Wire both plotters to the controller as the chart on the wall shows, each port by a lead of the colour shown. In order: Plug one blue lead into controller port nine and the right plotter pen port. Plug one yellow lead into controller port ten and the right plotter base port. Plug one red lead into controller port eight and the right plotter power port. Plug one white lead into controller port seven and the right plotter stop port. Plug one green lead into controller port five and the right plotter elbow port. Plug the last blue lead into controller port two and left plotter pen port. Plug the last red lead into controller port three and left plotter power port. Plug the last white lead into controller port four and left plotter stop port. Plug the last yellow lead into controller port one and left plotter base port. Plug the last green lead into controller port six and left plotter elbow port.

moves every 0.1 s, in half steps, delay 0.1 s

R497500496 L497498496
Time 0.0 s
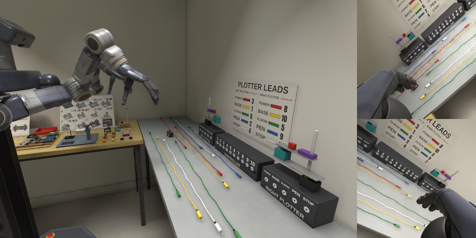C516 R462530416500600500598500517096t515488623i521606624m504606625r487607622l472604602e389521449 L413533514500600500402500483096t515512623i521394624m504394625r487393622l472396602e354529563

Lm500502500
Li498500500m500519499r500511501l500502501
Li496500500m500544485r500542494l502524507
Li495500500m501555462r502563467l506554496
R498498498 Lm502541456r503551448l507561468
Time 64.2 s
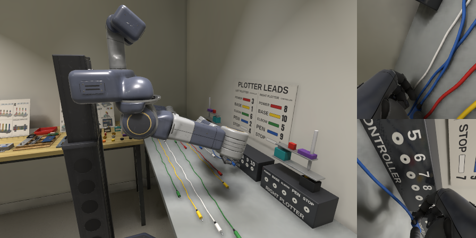C516 R562608434516576437598496521001t518535606i519557608m506545563r490542556l478542550e541559384 L503623602486587548405503468010t517471606i518435607m506456574r490460566l479461560e413561544

hold
hold
hold
Lt501497501i500504501
Lt501496501
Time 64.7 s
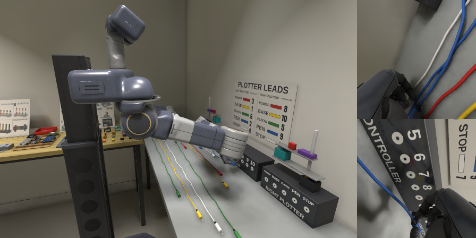C516 R562608434516576437598496521001t518535606i519557608m506545563r490542556l478542550e541559384 L503623602486587548405503468011t517471606i518435607m506456574r490460566l479461560e414562544

Li500505500
Lt501496500i501505500
Li501505500
L498504498t501497500i501505500
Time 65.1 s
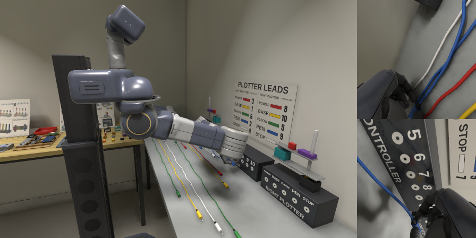C516 R562608434516576437598496521001t518535606i519557608m506545563r490542556l478542550e541559384 L503623602487587548405503468006t517469607i518439608m506456574r490460566l479461560e414562544

Lt501497500i500505500
Lt501502500i500505500
Li501505500
Li501506499
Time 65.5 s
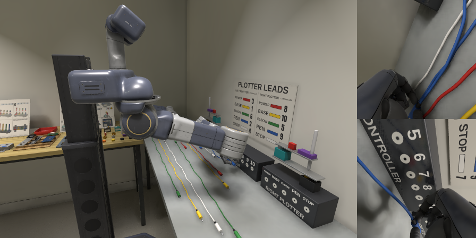C516 R562608434516576437598496521001t518535606i519557608m506545563r490542556l478542550e541559384 L504623602487587548405504468003t516468607i518443608m506456574r490460566l479461560e414562544

hold
Li501506499
Lt501496498i501504498
Lt502487494i502511493m500500497r500499498l500499498
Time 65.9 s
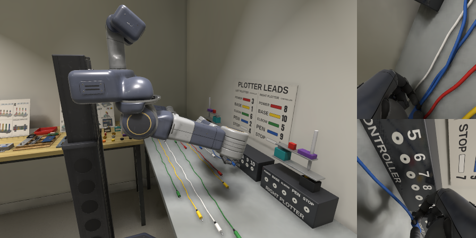C516 R562608434516576437598496521001t518535606i519557608m506545563r490542556l478542550e541559384 L504623602487587548405504468004t517470607i519446608m506456574r490460566l479461560e414562544

Lt503480489i504517487r500500497l500500497
Lt503479488i504520486m500500497l501500497
Li504521485m500500497r500500497l501500497
L496498499m500500497r500500497
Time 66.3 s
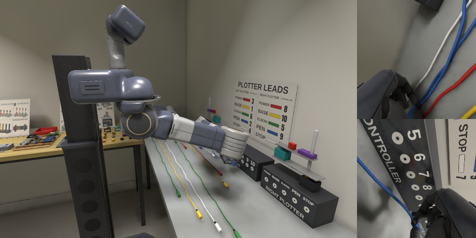C516 R562608434516576437598496521001t518535606i519557608m506545563r490542556l478542550e541559384 L504623602487587548405504468001t517467607i519445608m506456571r491460563l479461557e414562544

L496488499t504479487m500500497l500500498
L497474496i505522484m500500497r499500497l500500498
L500462492t503482490i504519487m500500497l500500498
L502456487t502487492i503515490m500500497r500499497l500499498e497476507
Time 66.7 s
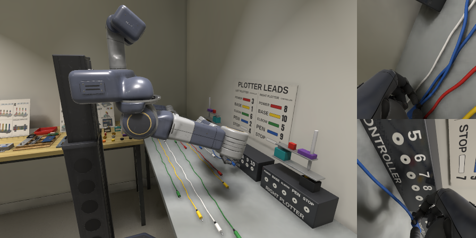C516 R562608434516575436598496521001t518535606i519557608m506545563r490542556l478542550e541559384 L503620602487587548405503468001t516466607i519445609m507456568r490460560l479461554e413560544

L503452485t502489494i502512492m500500497r500499497l500499498e495472507
L503456485m500500497l500499498e499478506
L504464487m500499498r500499499e499484504
L500480492e503490504
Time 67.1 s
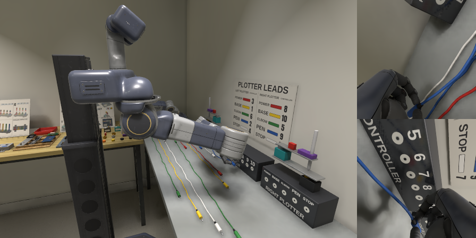C516 R562608434516576437598496521001t518535606i519557608m506545563r490542556l478542550e541559384 L504611599487587548405503468000t516466607i521446610m507456564r490459557l479460552e412555545

L499492496i500512492r500498499l500499499e502496502
Le500500500
L500498498
hold
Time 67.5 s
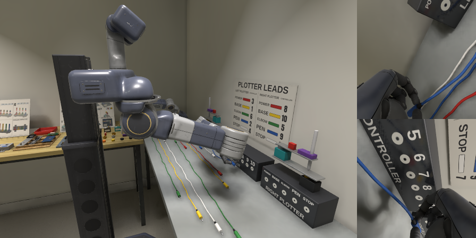C516 R562608434516576437598496521001t518535606i519557608m506545563r490542556l478542550e541559384 L504608598487587548405503468001t516466607i520446610m507455563r490458556l478459551e411554545

hold
L520504510496502499500
L542512526489504498500
L556520538483506497500
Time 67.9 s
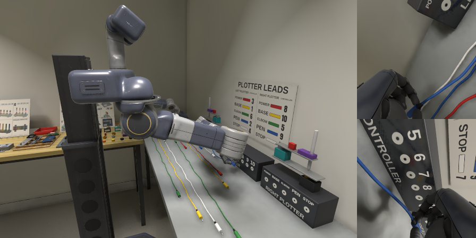C516 R562608434516576437598496521001t518535606i519557608m506545563r490542556l478542550e541559384 L505609599487587548405503468001t516466607i519446610m507455563r490457556l478458550e414554546

L561526541481508498500t503487493i502514490
L549534531483508497500t504485492i503516489
L532542518489506498500t504483490i503518487e555522501
L514538508t504481488i504519485e532518498
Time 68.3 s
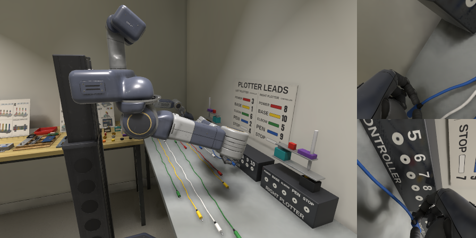C516 R562608434516576437598496521001t518535606i519557608m506545563r490542556l478542550e541559384 L519616608490593535404500473001t516466607i519446610m507455563r490457556l478458550e429555550

L502528500500500498500t504479487i505521484e514514497
L498516498t504480487
Lt503485491i504516488m500500499r499499499l500499500
Lt502489494i503513492
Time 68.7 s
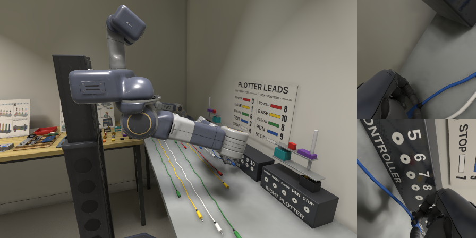C516 R562608434516576437598496521001t518535606i519557608m506545563r490542556l478542550e541559384 L521623609492594533403500474001t517466607i519446610m507455563r490457556l478458550e433558549

Li503512492
Lt501492496i502509495
Lt501497498i501503498
Lt500501500i500499500
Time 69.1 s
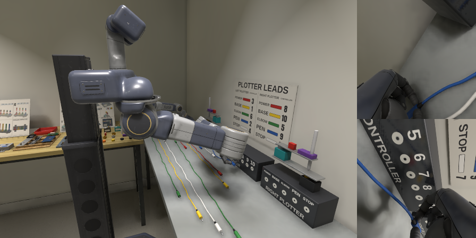C516 R562608434516576437598496521001t518535606i519557608m506545563r490542556l478542550e541559384 L521623609492594533403501474001t517466607i519446609m507455562r490457555l478457550e433558549

Lt500502500i499498500
Lt500504501i499497500
Lt500504500i499496500
Lt500508499i499489499m500501505r500500503l500500503
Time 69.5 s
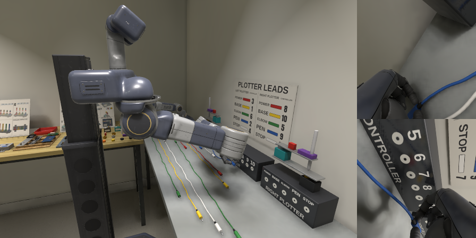C516 R562608434516576437598496521001t518535606i519557608m506545563r490542556l478542550e541559384 L521623609492594533403501474004t517469608i518444609m507455562r490457555l478457550e433558549

Lt500504499i499488499m500500507r500501505l500502503
Lt500499499i499490498m500499507r500503507l501502504
Li500499500m500500506r500501504l501503506
Lt500497500i500503500m500501505
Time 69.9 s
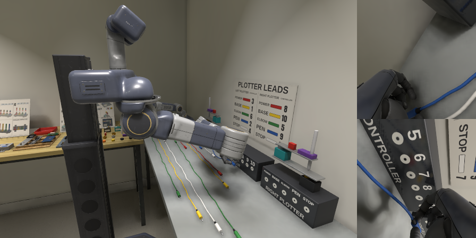C516 R562608434516576437598496521001t518535606i519557608m506545563r490542556l478542550e541559384 L521623609492594533403500474015t517474607i517432608m507455568r490458560l478459554e433558549

Lm500501504r500500502l501501504
Li500502500r500500502
Lr500500502
L497496496r500500502
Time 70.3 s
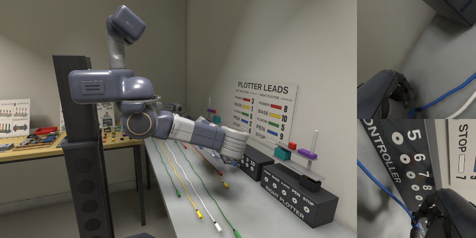C516 R562608434516576437598496521001t518535606i519557608m506545563r490542556l478542550e541559384 L521623609492594533403500474011t517471607i517435608m507456573r490459563l479461559e433558549

L497488496
L498478498502500502500r500501501
L498474500513500502500
L498474498521500504500r500501501
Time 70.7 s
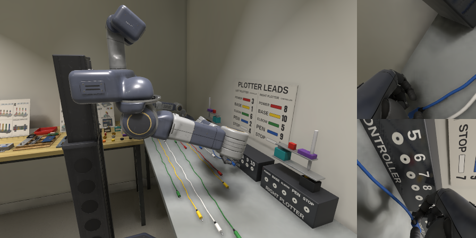C516 R562608434516576437598496521001t518535606i519557608m506545563r490542556l478542550e541559384 L521621609491594534403500474010t517471607i517435608m507456574r490459565l479461559e433557549

L498476498527500503500
L500476500529500502500
L498478500527500505500
L500478500523500504500e498496500
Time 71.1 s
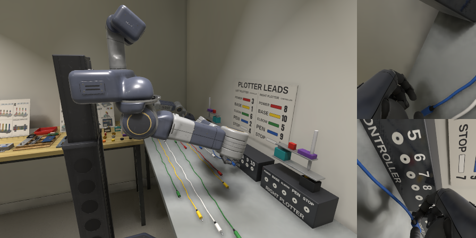C516 R562608434516576437598496521001t518535606i519557608m506545563r490542556l478542550e541559384 L520616610489587549403503475010t517471607i517435608m507456574r490460566l479461559e430555550

L500484498515500501500e500498500
hold
hold
hold
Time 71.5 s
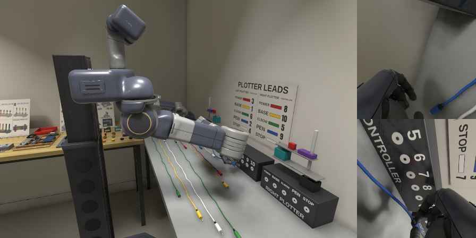C516 R562608434516576437598496521001t518535606i519557608m506545563r490542556l478542550e541559384 L521612611488579560403504475010t517471607i517435608m507456574r490460566l479461559e429554550

L494516501502514502500
L489534504507528503500
L489538506509528502500
L494536503506524501500
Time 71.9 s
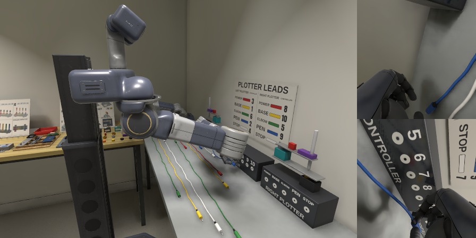C516 R562608434516576437598496521001t518535606i519557608m506545563r490542556l478542550e541559384 L520616611493577563401503485010t517471607i517435608m507456574r490460566l479461559e427555549

L498528498502514500500
L498518498
L497510496
Lt501500500
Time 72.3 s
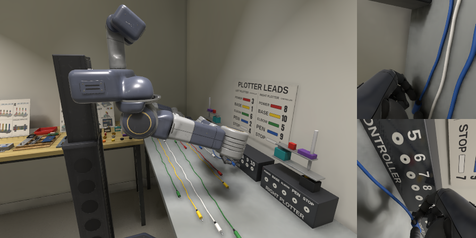C516 R562608434516576437598496521001t518535606i519557608m506545563r490542556l478542550e541559384 L519623612500575566400503497010t517471606i517435608m507456574r490460566l479461559e427555549

L499504496
hold
Lt502496500i501504500
Li500505500
Lt501496500
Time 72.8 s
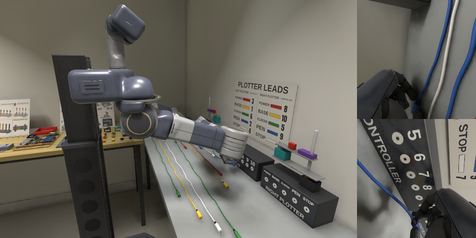C516 R562608434516576437598496521001t518535606i519557608m506545563r490542556l478542550e541559384 L519623612500575566400504497008t517469606i518436608m507456574r490460566l479461559e427555549

Li501505500
Li501505500
Lt501498500i501505500
Lt500498500i500505500
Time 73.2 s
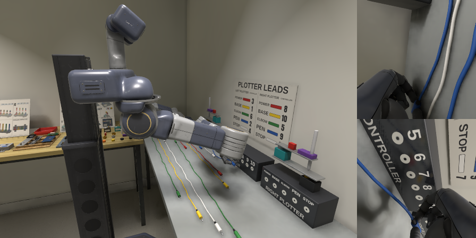C516 R562608434516576437598496521001t518535606i519557608m506545563r490542556l478542550e541559384 L520623612501575566400504497003t517466606i518441608m507456574r490460566l479461559e427555549

Lt500500501i500505500
Lt501498499i501504498
Lt502490494i502510493m500500498r500500497l500499498
Lt503483489i504516488m500500497l501500497
Lt503481489i504518488m500500497r500500497
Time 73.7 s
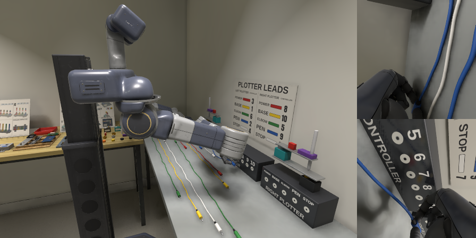C516 R562608434516576437598496521001t518535606i519557608m506545563r490542556l478542550e541559384 L520623612501575566400504497001t517465606i518442607m507456573r490460565l479461559e427555549

Lt503480489i504519488m500500497r500500497l501500498
L495496497m500500497r500500497l500500498
L495488497500500502500m500500497l500500498
L497474494506500501500t503482489i504518488m500500497r500500497l500500498
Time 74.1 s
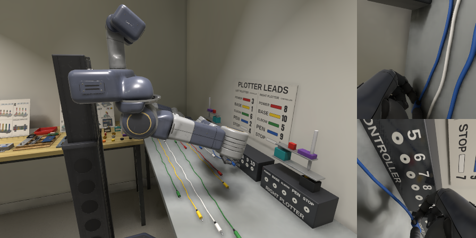C516 R562608434516576437598496521001t518535606i519557608m506545563r490542556l478542550e541559384 L519622612500576565400503497001t517465606i519442608m507456569r490460561l479461556e427555549

L498462490514500499500t502487492i503514491m500500497l500499498
L495456485516498499500t502491495i502509494m500500497r500499497l500499498
L493454483516498501500t501491495m500500497r500499497l500499498
L493456483515500501500i502509495l500499498
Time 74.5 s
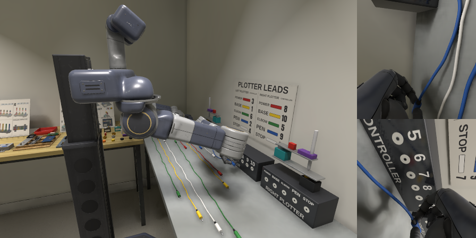C516 R562608434516576437598496521001t518535606i519557608m506545563r490542556l478542550e541559384 L519615611500570571400503497001t518465606i518443608m507456565r490460558l478460553e422558547

L495464485512500500500m500499498r500499499
L496478491
hold
Lr500498499l500499500
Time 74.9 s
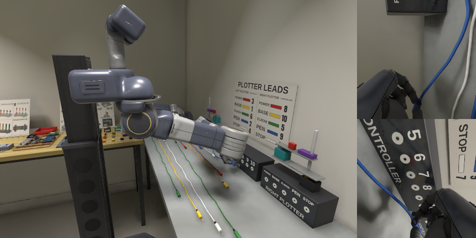C516 R562608434516576437598496521001t518535606i519557608m506545563r490542556l478542550e541559384 L518608608500564577400504497001t518465606i519443608m507455563r490459556l478459551e419561546

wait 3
L499498496
hold
L499498496
L499498496
hold
hold
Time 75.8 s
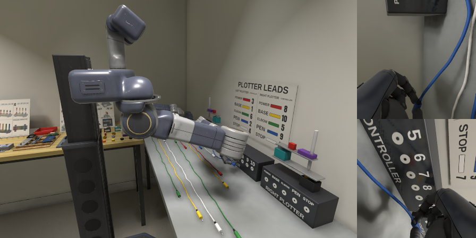C516 R562608434516576437598496521001t518535606i519557608m506545563r490542556l478542550e541559384 L518608608500564577400503497001t518465606i519443608m507455562r490457556l478458551e419561545

R500498480500496500500 L493494473500502500500e489498498
R503496461498488498500 L486492448502506500500e471506489
R505494450497478496500e507482440 L480490430502510500500e460510481
R503494453499472494500e505476434 L480490418502514498500e455510478
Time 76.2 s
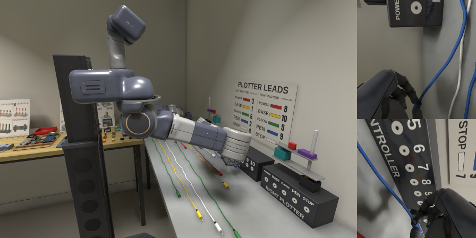C516 R563608430519575437597496525001t518535606i519557608m506545563r490542556l478542550e542558379 L517607603501563577400504499001t518465606i519443608m507455562r490457556l478458551e415561544

R504496456499470494500 L484490409504520497500t501490494i501510494e453508477
R503496461497468494500 L491492402502524498500t502488493i502512493e459508476
R503496463497468494500 L502494398502524498500t502486492i503514492e469508479
R503498463499470496500 L515496397502526498500t502484490i503515490e483508487
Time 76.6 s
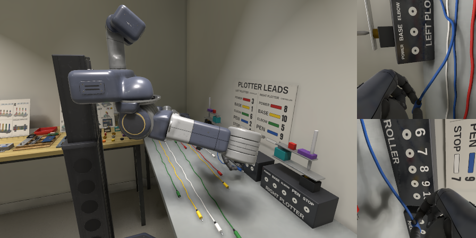C516 R564607420539572443586492550001t518535606i519557608m506545563r490542556l478542550e542553364 L514605580516562577401506516001t518465606i519443608m507455562r490457556l478458551e404564538

R503498465499470496500 L523496400502528498500t502485491
R503496465499468496500 L527496401502528498500t501487492i502513492
R504496467501468496500 L529498400499528496500t501491495i501509495l500500499
R504496467501470496500t501510495i501490494r500501500 L529498400499528496500
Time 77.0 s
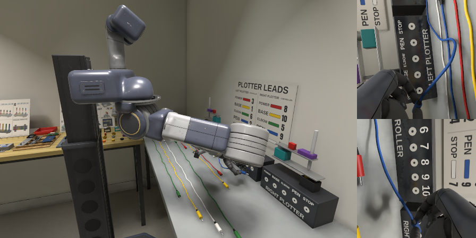C516 R566606413554570454572490569001t518535606i519557608m506545563r490542556l478542550e539545349 L520605558533560573407507536001t518465606i521443608m507455562r490457556l478458551e402566536

R504498469500470498500t501509495i501491495 L528498403500528498500l501500500
R506498468502470498500t501510494i501490494e461450436 L528498403498530498500
R506498468502470500500t501509495i502491495 L530498402498530498500
R506496468502470500500t501511494i502489494 L530498402496528501500
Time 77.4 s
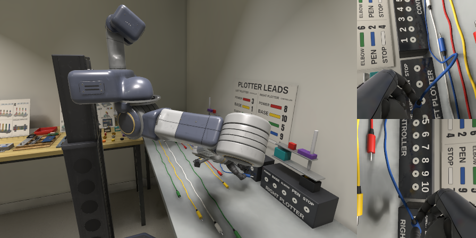C516 R568606407565569468553489584002t518534606i518557608m506545563r490543556l478542550e531536333 L528604536549560563418509556002t517466606i518443608m507455562r490457556l478458551e406567537

R506496470500470500500t501510494i502490494 L530498402496528503500
R506498470500472502500t501512493i503488493 L528498403496528503500
R508498470500472502500t501510494i502490494 L528498403496526503500
R508498470500472502500t501512493i503488493 L530498402497524505500
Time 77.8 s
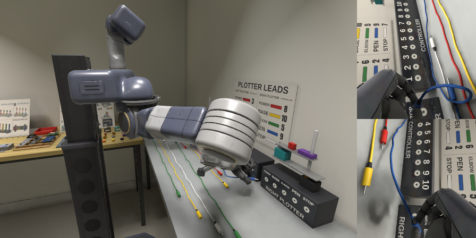C516 R570605401570569483533489594002t518534606i518557608m506545563r490543556l478542550e520527321 L535604513560562550431509572002t517466606i518443608m507455562r490457556l478458551e416567542

R508498470501472504500t501514492i503487491 L530498402495524505500
R508498470501472504500t500510494i502490494m500500499r500501499 L530498402495524507500
R508498470499472504500 L528498403497522507500
R508496470499474504500t501512493i503488493 L528496403497522507500
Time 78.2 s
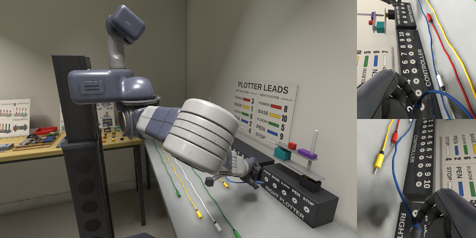C516 R572605394570571498513490599002t518534606i518557608m506545562r490543556l478542550e507526312 L543604491565567536445509583002t517466606i518443608m507455562r490457556l478458551e435567546

R508496470499474504500t501514492i503487491 L528496405498520509500
R508498470497474507500t502516491i504485490m500500501 L530498404498518509500
R510500469495476507500t501514492i503487491 L530498402498518509500e607486473
R514500469495476505500t501510495i502490494m500501500 L528498403500518508500t501489494i502509494
